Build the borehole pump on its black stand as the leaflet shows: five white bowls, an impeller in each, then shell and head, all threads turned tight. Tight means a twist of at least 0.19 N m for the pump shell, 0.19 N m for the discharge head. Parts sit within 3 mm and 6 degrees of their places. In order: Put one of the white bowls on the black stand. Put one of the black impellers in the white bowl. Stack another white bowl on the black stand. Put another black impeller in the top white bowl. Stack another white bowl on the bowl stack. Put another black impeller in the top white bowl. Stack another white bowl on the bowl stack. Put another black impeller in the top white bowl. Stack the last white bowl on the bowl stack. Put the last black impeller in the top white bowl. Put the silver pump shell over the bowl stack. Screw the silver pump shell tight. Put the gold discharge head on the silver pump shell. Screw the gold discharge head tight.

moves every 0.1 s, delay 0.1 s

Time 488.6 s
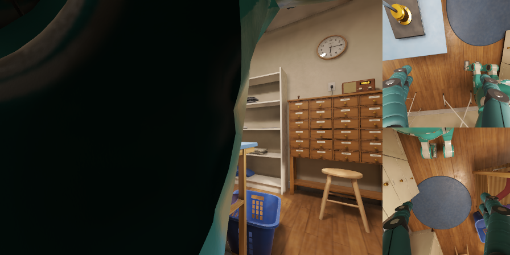C498 R544454284501600500436501577126t500425646i512574647m488574647e589421231 L470439364500600501564500423126t500575645i512426647m488426647e429417314 E551499

hold
R500498500 L500498500
R499493500e501503506 L499493499e499495501
R499487499e502503510 L499487499e497489500
R499483499e501497509 L499483500e498483500
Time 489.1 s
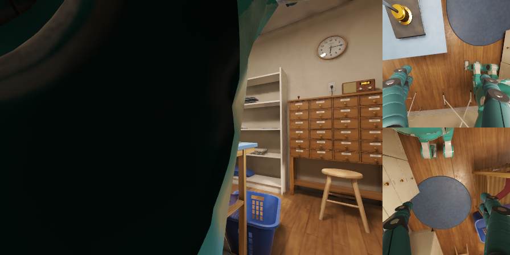C498 R543453284501600500436501577126t500425646i512574647m488574647e589425233 L470438364500600501564500423126t500575645i512426647m488426647e428417314 E551499

R500478500e498492507 L500478500e500480499
R500474500500500499500e495488506 L500474500e503477499
R500475500e496485503 L500475500500500499500e502477498
R500477500e496482500 L499476500e501478498
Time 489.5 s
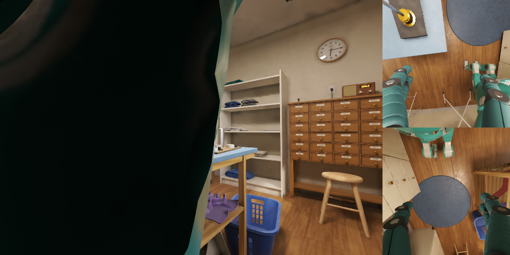C498 R543451284501600500436501577126t500425646i512574647m488574647e587428235 L469436364501600501564500423126t500575645i512426647m488426647e429416314 E551499

R500478500e497480498 L500478500e500479499
R500479500e498479497 L500479500e499480499
R500478500501500500500e497478496 L500478500e500478498
R500477500e497477496 L500478500501500500500e500478498
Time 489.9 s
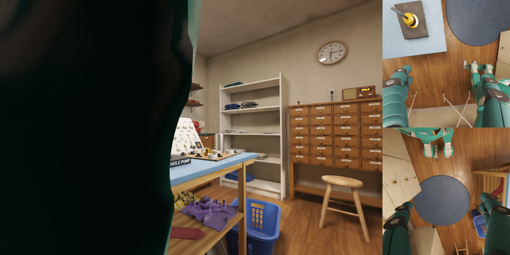C498 R542451283502600500436501577126t500425646i512574647m488574647e585428234 L468435363501600501564500423126t500575645i512426647m488426647e429416313 E551499

R500478500e497478497 L500479499e499480499
R500480500e497480498 L499480500e499480500
R500480500e497479498 L499479500e500479500
R500479500e496479497 L500479500e499479500
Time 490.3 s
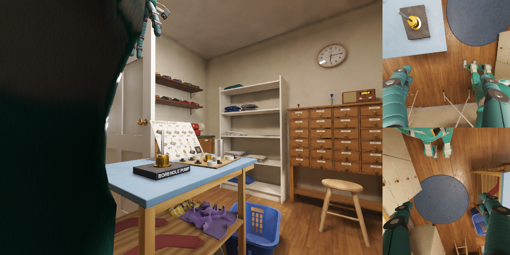C498 R542450282502600501436501577126t500425646i512574647m488574647e583428232 L467435362501600502564500423126t500575645i512426647m488426647e428416312 E551499

R500480500e496479498 L500480500e499480501
R500481500e497481497 L500481500e498481502
R500484501e497482497 L500483501e497482503
R500487501e498483497 L501487501e495483503
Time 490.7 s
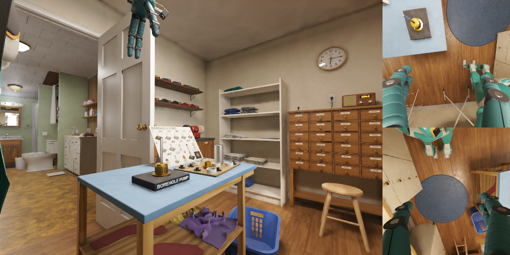C498 R541452281502600501436500577126t500425646i512574647m488574647e581429230 L466437362501600502564501423126t500575645i512426647m488426647e426417311 E551499

R501493501499500501500e500489498 L502494501499500500500e496487503
R502499501 L502499502e499495503
R502502501
hold
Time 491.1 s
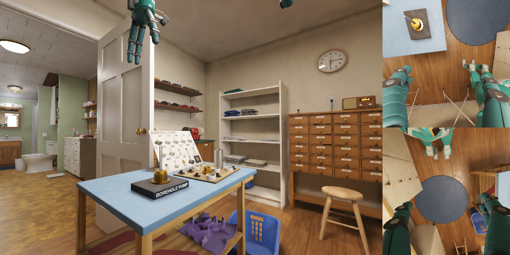C498 R541456282500600499436501577126t500425646i512574647m488574647e580432229 L467441362501600500564500423126t500575645i512426647m488426647e424419312 E551499

hold
hold
E477507
hold
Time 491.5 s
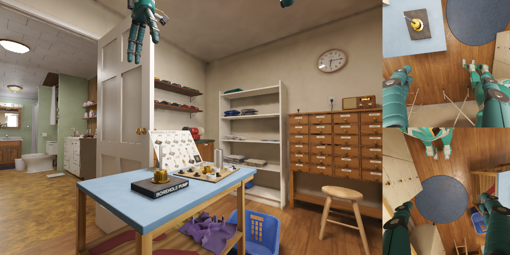C499 R540455282501600500435501576126t500425646i512574647m488574647e580431230 L464440361501600501565500424126t500575645i512426647m488426647e423419311 E549499

hold
hold
hold
hold
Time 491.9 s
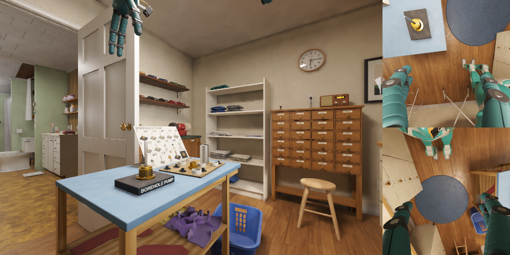C500 R536455284501600500430501572126t500425646i512574647m488574647e580431235 L456440359501600501570500428126t500575645i512426647m488426647e418418306 E546500

E497501
E480511
E451528
E417548
E388565
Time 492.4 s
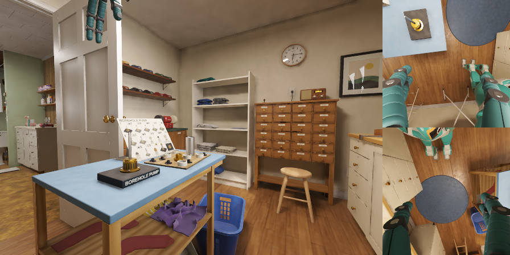C507 R521451291501600500415501553126t500425646i512574647m488574647e576428253 L426436344501600501585500447126t500575645i512426647m488426647e401415284 E532508

E371575
E369576
E381569
E407554
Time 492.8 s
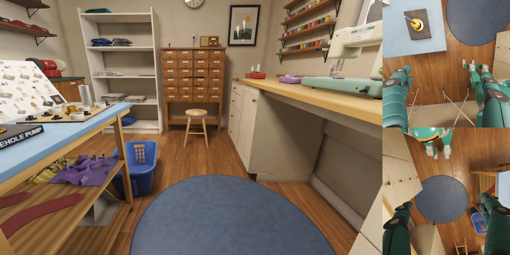C526 R484444292501600500400501501126t500425646i512574647m488574647e550420288 L375428288500600501600500499126t500575645i512426647m488426647e386407223 E501526

E442534
hold
hold
hold
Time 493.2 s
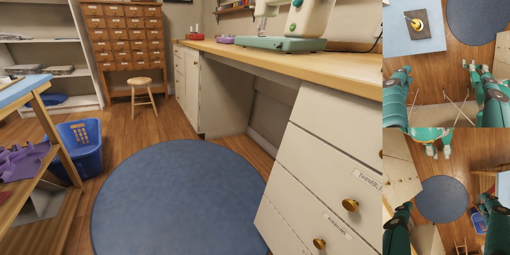C531 R475441290501600500401501487126t500425646i512574647m488574647e541418295 L367426270500600501599500514126t500575645i512426647m488426647e387405207 E493531

hold
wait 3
B502499502
B506497507
B510494513
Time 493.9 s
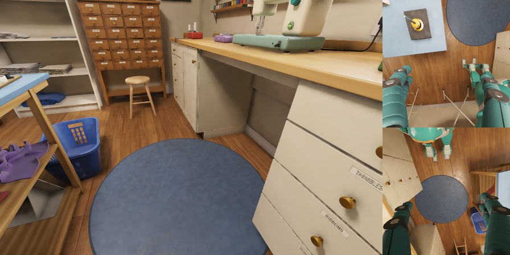C531 R474441290501600501401501487126t500425646i512574647m488574647e541418295 L367426269500600501599500514126t500575645i512426647m488426647e387405208 E492531

B515491519
L501500501 B520489525
B524487530
L500501501499500500500 B528485534
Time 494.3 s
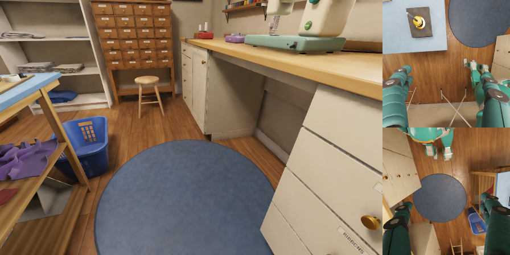C531 R475441290501600501401501487126t500425646i512574647m488574647e540418296 L367426269500600501599500514126t500575645i512426647m488426647e387405207 E492531

B532483539
B536481545
B540479549
B544477553
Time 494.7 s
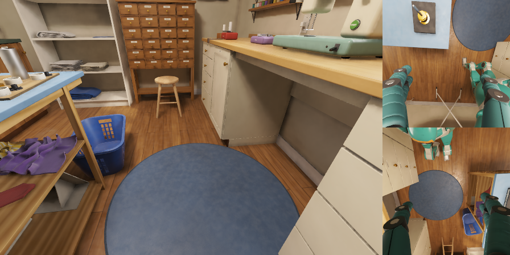C531 R475441290501600501401501487126t500425646i512574647m488574647e540418296 L367426269500600501599500514126t500575645i512426647m488426647e387405207 E492531

B547476557
B550474561
L499500501 B553473565
B555472568
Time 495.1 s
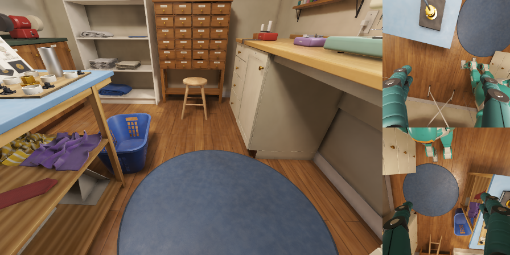C531 R475441290501600501401501487126t500425646i512574647m488574647e541418292 L367426269500600501599500514126t500575645i512426647m488426647e386405207 E492531

B557471570
B560470573
B562470575
B563469577
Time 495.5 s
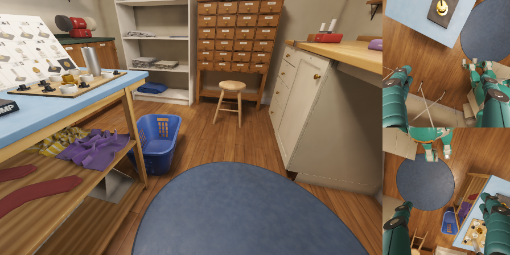C531 R475441290501600500401501487126t500425646i512574647m488574647e541418291 L367426269500600501599500514126t500575645i512426647m488426647e386405207 E492531

B564469578
B565468579
B566468579
B566468579
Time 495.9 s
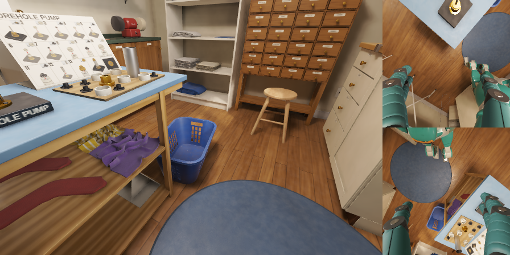C531 R475441290500600500401501487126t500425646i512574647m488574647e541418291 L367426269500600501599500514126t500575645i512426647m488426647e386405207 E492531

B565468580
B564468579
B564469577
B562469575
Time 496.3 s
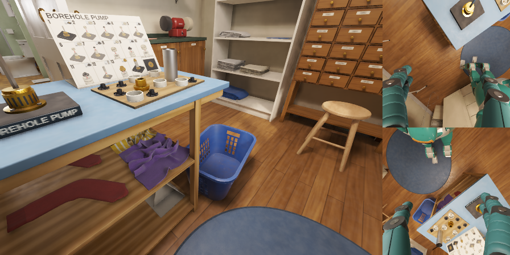C531 R475441290501600501401501486126t500425646i512574647m488574647e540418296 L367426269500600501599500514126t500575645i512426647m488426647e387405208 E492531

B560470574
B559471572
R499500499 B557472569
B554472566
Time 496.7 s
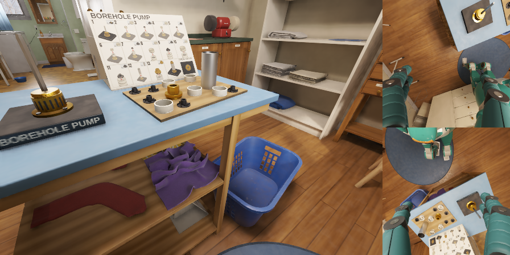C531 R475441290501600500401501486126t500425646i512574647m488574647e540418296 L367426269500600501599500514126t500575645i512426647m488426647e387405207 E492531

B551473563
B548475559
B545477555
B542479551
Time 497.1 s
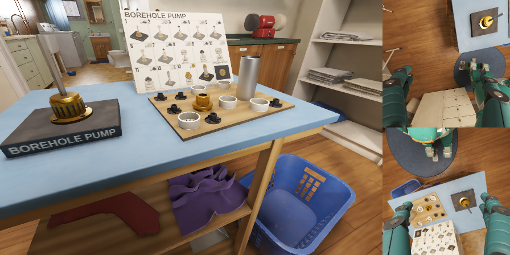C531 R475441290501600500401501487126t500425646i512574647m488574647e540418295 L367426269500600501599500514126t500575645i512426647m488426647e387405207 E492531

B538480547
B534482542
B530484537
B525486532
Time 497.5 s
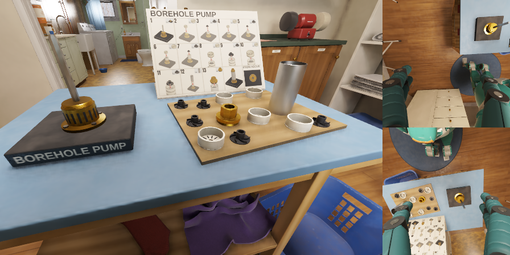C531 R475441290501600500401501487126t500425646i512574647m488574647e540418295 L367426269500600501599500514126t500575645i512426647m488426647e387405207 E492531

B521488526
B517490521
B512493516
B508496510
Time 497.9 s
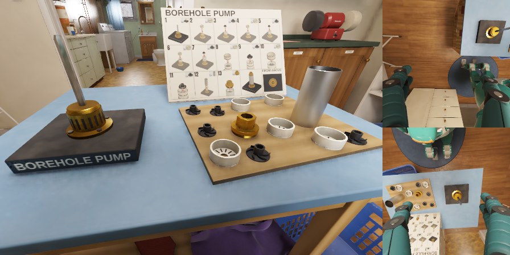C531 R475441290500600500401501487126t500425646i512574647m488574647e540418295 L367426269500600501599500514126t500575645i512426647m488426647e387405207 E492531

B504498504
hold
hold
R504508501t500502500i500498500m500498500e508500502
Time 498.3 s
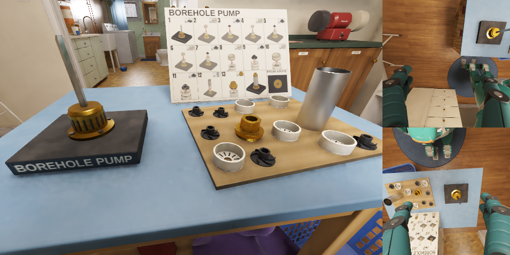C531 R475441290501600500401501487126t500425646i512574647m488574647e540418296 L367426269500600501599500514126t500575645i512426647m488426647e387405207 E492531

R509518503t500511500i500489500m500489500e518500504
R516530505500503500500t500512500i500488500m500488500e529499505
R521540507500505500500t500511500i500489500m500489500e536498504
R525547507499508500500t500508499i500490499m500490499e537506507
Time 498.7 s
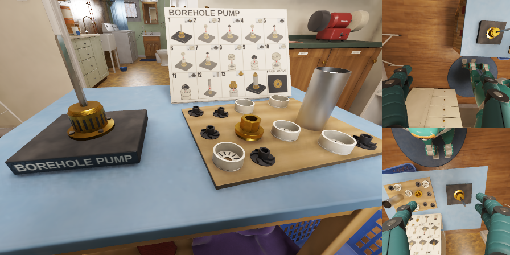C531 R481454292501600501400501490108t500437646i512562647m488562647e552417297 L367426269500600501599500514126t500575645i512426647m488426647e387405208 E492531

R526550508499511500500t500506500i500489500m500489500
R526550508500513500500t500505500i500489500m500489500
R526550508500514500500t500506500i500488500m500488500
R525550508500515500500t500507500i500490500m500490500
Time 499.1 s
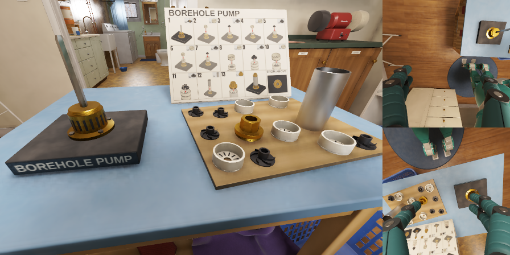C531 R493477295501600501400501510089t500444646i512549647m488549647e566426302 L367426269500600501599500514126t500575645i512426647m488426647e387405207 E492531

R525550508499516501500t500508500i500496500m500496500
R526550508499516501500t500508500i500496500m500496500
R526550508500515500500t500509500
R526550507500515500500t500502500i500494500m500494500
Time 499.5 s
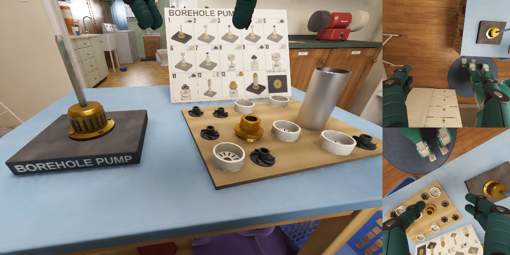C531 R504499299500600500406500533073t500453646i512543647m488543647e578438304 L367426269500600501599500514126t500575645i512426647m488426647e387405207 E492531

R526550507500515500500i500499500m500499500
R525548508500514500500t500502500
R522544507500513500500t500509499i500494499m500494499
R517533505500512500500t500502500i500501500m500501500
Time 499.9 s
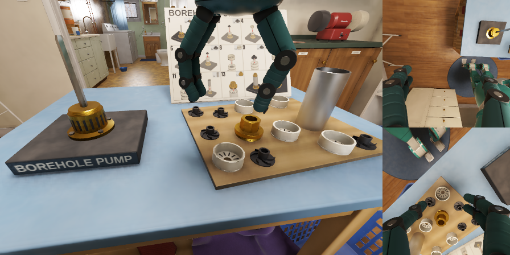C531 R515521303500600500415500553068t500456646i512541647m488541647e588450303 L367426269500600501599500514126t500575645i512426647m488426647e387405207 E492531

R511522503500510500500t500501500e507508498
R505510502
hold
hold
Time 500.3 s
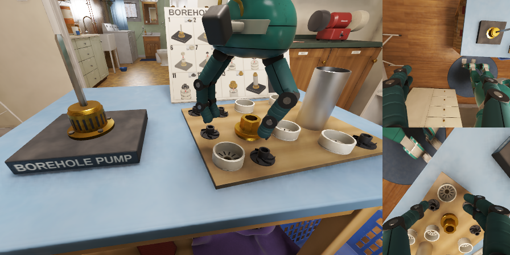C531 R518526304500600500420500560067t500457646i512542647m488542647e591451303 L367426269500600501599500514126t500575645i512426647m488426647e387405208 E492531

R500500500
R500501500500501500500t500504500i500496500m500496500
R499506499t500503500i500498500m500498500
R499513499i500497500m500497500
R499522499t500503500i500497500m500497500
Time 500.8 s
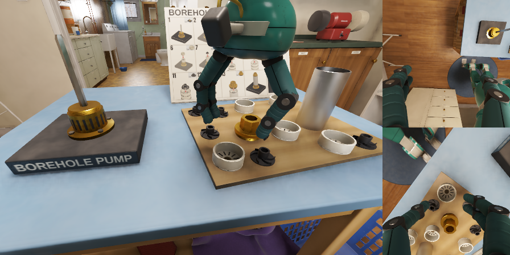C531 R518529303500600500421500561063t500460646i512540647m488540647e590453303 L367426269500600501599500514126t500575645i512426647m488426647e387405208 E492531

R499528499t500508499i500494499m500494499
R500525500t500502500i500498500m500498500
R500517500t500506499i500495499m500495499
R500508500t500505500i500495500m500495500
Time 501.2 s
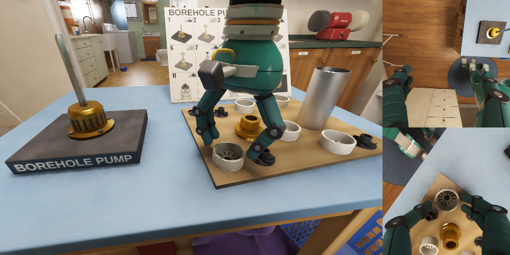C531 R517539303500600500421500561054t500465645i512536646m488536646e589460304 L367426269500600501599500514126t500575645i512426647m488426647e387405208 E492531

Rt500505500i500494500m500494500
R500500500t500504500
Rt500502500i500499500m500499500
Rt500507498i500497499m500496499
Rt500511498i500493499m500493499
Rm500492499
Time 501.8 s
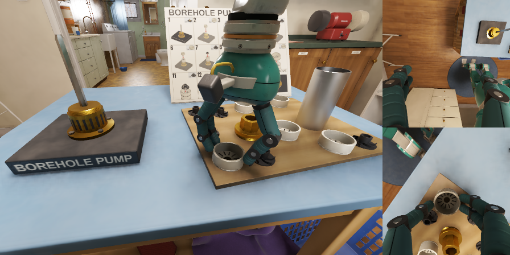C531 R517540303500600500421500561047t500468645i512532646m488533646e589460304 L367426269500600501599500514126t500575645i512426647m488426647e387405208 E492531

Rt500511498i500491499m500491499
hold
hold
R499491500m500491498
R497481501
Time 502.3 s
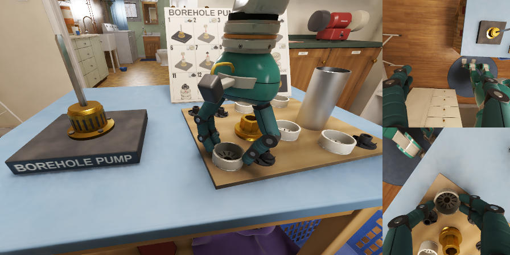C531 R517537303500600500421500561046t500469645i512532647m488532647e589459304 L367426269500600501599500514126t500575645i512426647m488426647e387405208 E492531

R489469504500503500500
R480461507500507500500e483478504
R470460510500511499500e471478507
R462462512500514499500e464482508
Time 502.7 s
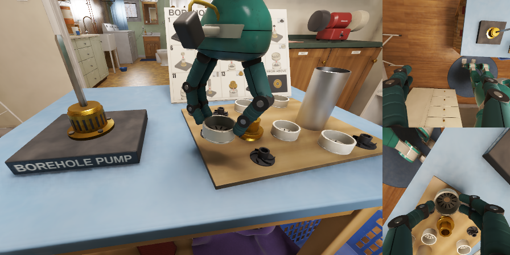C531 R509523306500600500427500569046t500469645i512532647m488532646e582451306 L367426269500600501599500514126t500575645i512426647m488426647e387405208 E492531

R457465514499516500500e459485507
R455467515500516500500e459483504
R455470514500517500500
R454470515500518500500
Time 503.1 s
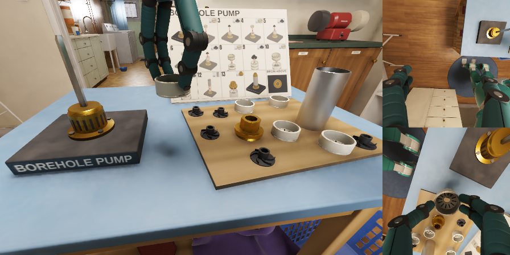C531 R489508312500600500447500585046t500469645i512532647m488532646e563444308 L367426269500600501599500514126t500575645i512426647m488426647e387405207 E492531

R454471515500517500500
R454470515501517500500
R456472515501516500500
R460475513501515501500
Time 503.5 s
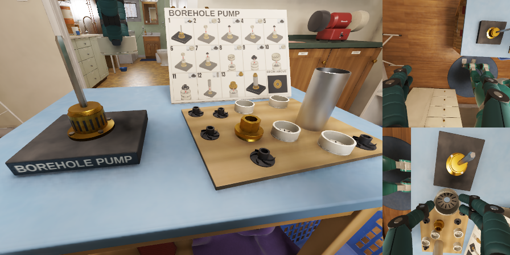C531 R469495319501600499471501596046t500469645i512532647m488532646e542439305 L367426269500600501599500514126t500575645i512426647m488426647e387405207 E492531

R470481510501514501500
R481487507501511500500
R490493504501506500500
hold
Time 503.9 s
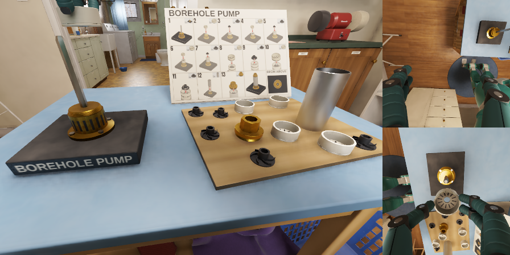C531 R459489322500600500487500599046t500469645i512532647m488532646e530437301 L367426269500600501599500514126t500575645i512426647m488426647e387405207 E492531

hold
hold
R490502498500500501500e492498496
R480503496
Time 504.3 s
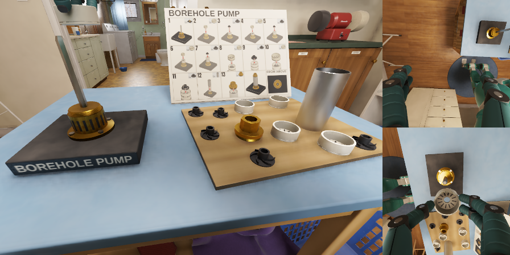C531 R458489321500600500487500599046t500469645i512532647m488532646e529437300 L367426269500600501599500514126t500575645i512426647m488426647e387405207 E492531

R480504495500500501500
R485505496
R492506499501500501500
R498506500
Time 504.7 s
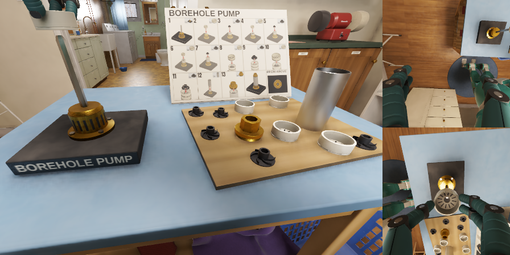C531 R451491320499600501487499599046t500469645i512532647m488532646e523439298 L367426269500600501599500514126t500575645i512426647m488426647e387405207 E492531

R500507500
R500508500
R500513499
R500518500
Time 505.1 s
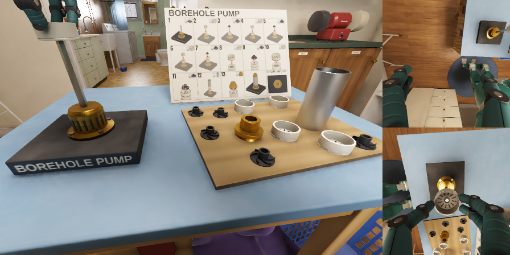C531 R451496320498600501487499599046t500469645i512532647m488532646e523441298 L367426269500600501599500514126t500575645i512426647m488426647e387405207 E492531

R500524500
R500529500
R500531500
R500531500e501513502
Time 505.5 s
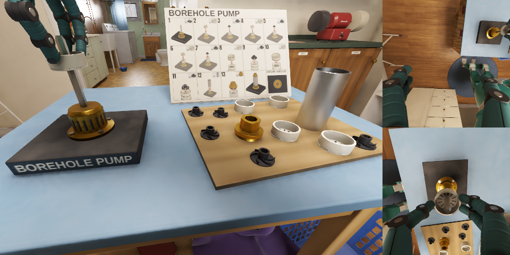C531 R451507320498600501487499599046t500469645i512532647m488532646e524447300 L367426269500600501599500514126t500575645i512426647m488426647e387405207 E492531

R500530499
R500527499
R500521500
R500512500
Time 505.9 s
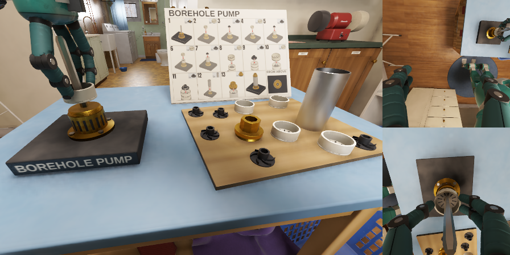C531 R451519320499600501487499599046t500469645i512532647m488532646e523453300 L367426269500600501599500514126t500575645i512426647m488426647e387405207 E492531

R500505500
hold
R500500500
hold
R500500500499500500500t500508498i500494499m500493499
Rt500503500i500498500m500498500
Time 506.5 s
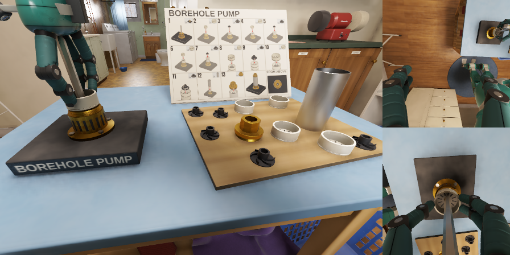C531 R451521320498600501487499599046t500469645i512532647m488532646e523454301 L367426269500600501599500514126t500575645i512426647m488426647e387405207 E492531

Rt500499500i500501500m500501500
Rt500498500i500502500m500502500
Rt500497500i500503500m500503500
Rt500496500i500504500m500504500
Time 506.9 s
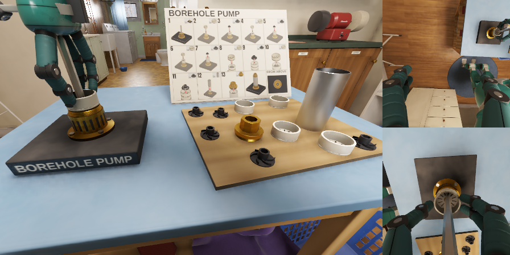C531 R451521320498600500487500599051t500466646i512534647m488535647e523454301 L367426269500600501599500514126t500575645i512426647m488426647e387405207 E492531

Rt500495500m500504500
Rm500502500
hold
hold
R500498500
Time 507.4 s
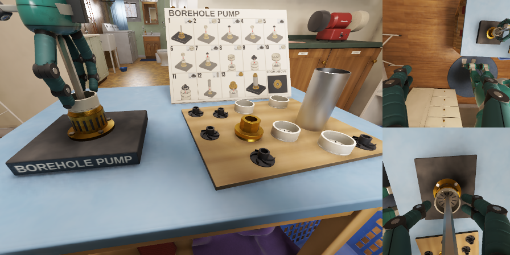C531 R451521320498600500487500599058t500462646i512537647m488537647e523454300 L367426269500600501599500514126t500575645i512426647m488426647e387405207 E492531

R500491500
R501481501
R505468503500501500500
R512460506500502500500e512474502
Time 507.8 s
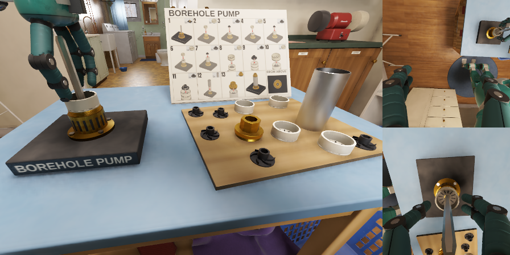C531 R451515320498600500487500599058t500462646i512537647m488537647e525450301 L367426269500600501599500514126t500575645i512426647m488426647e387405207 E492531

R526468515500502499500
R539484522500503499500
R545503525500503500500
R546518526499503500500
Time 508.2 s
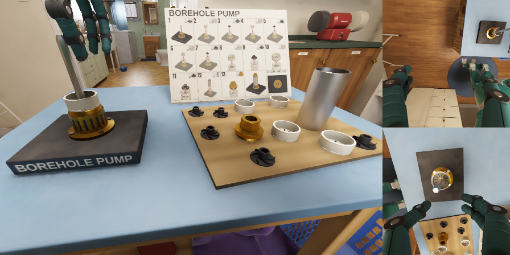C531 R467504329498600501492499600058t500462646i512537647m488537647e539444305 L367426269500600501599500514126t500575645i512426647m488426647e387405207 E492531

R544526525499504499500
R543528524500504499500e533511507
R543529524500504499500e531511505
R543528524500503500500e532513503
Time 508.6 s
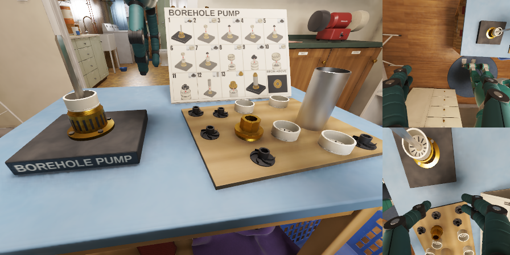C531 R484514339499600500497500600058t500462646i512537647m488537647e554450309 L367426269500600501599500514126t500575645i512426647m488426647e387405208 E492531

R541527523500503500500
R538525521500503499500t500504500i500496500m500496500
R528519516500503499500t500512500i500488500m500488500
R518512511500503500500t500512500i500488500m500488500
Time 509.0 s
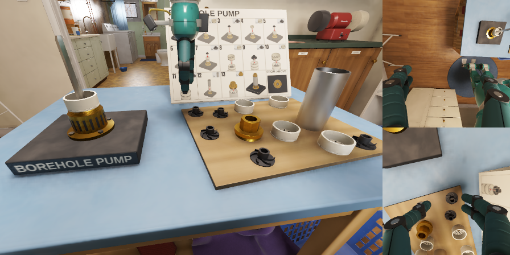C531 R501526348500600500502500600055t500463646i512536647m488536647e564456309 L367426269500600501599500514126t500575645i512426647m488426647e387405207 E492531

R509506505t500512500i500488500m500488500
Rt500504499i500497499m500497499
Rt500503500i500497500m500497500
Rt500503499i500497499m500498499
